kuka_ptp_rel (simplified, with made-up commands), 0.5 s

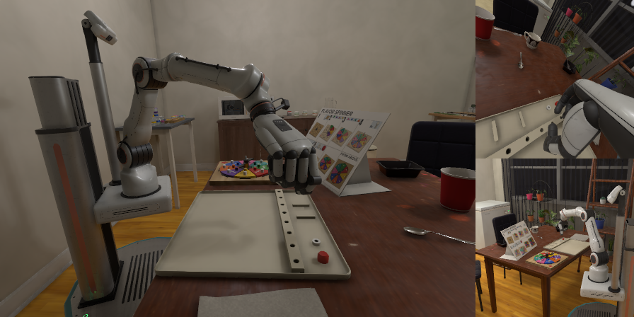R joints 52 25 80 -32 50 20, 482 -583 103, 0 2 -100, 27 -96 -2, 14, tips 24 41 154, 25 91 156, 9 62 104, -14 57 93, -31 55 84. Torso joints 286. Base. Camera 214 -1045 336, 27 93 -26, 96 -29 -4

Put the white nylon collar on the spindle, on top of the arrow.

PTP_REL {A1 3.15, A2 11.00, A3 -12.31, A4 -2.09, A5 2.18, A6 2.19}
GRIP(13.3)
SET_thumb({thumb_x 0.0, thumb_y 1.4, thumb_z 0.5})
SET_index({index_x -0.1, index_y 0.9, index_z -0.4})
SET_middle({middle_x 0.1, middle_y -0.3, middle_z 1.1})
SET_ring({ring_x 0.1, ring_y 0.3, ring_z 0.0})
SET_little({little_x 0.8, little_y 0.1, little_z 0.0})
